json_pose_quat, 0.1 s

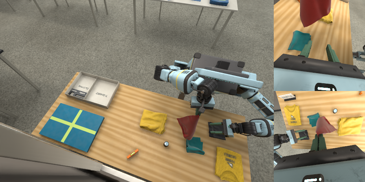R 501 -97 394, 20 15 -97, 16 -98 -12, 2. L 456 82 158, 8 -80 -60, -99 -10 0, 49. Base. Camera 908 -321 1136, -51 -19 -84, -32 95 -2
{"right": {"position": [0.501, -0.097, 0.394], "rotation": [0.067, -0.989, -0.073, -0.107], "gripper": 0.002}, "left": {"position": [0.456, 0.082, 0.158], "rotation": [0.302, 0.664, -0.598, 0.333], "gripper": 0.049}, "base": [0.000, 0.000, 0.000]}

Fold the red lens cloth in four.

{"right": {"position": [0.504, -0.096, 0.394], "rotation": [0.076, -0.992, 0.008, -0.105], "gripper": 0.000}, "left": {"position": [0.453, 0.082, 0.158], "rotation": [0.303, 0.665, -0.594, 0.336]}}
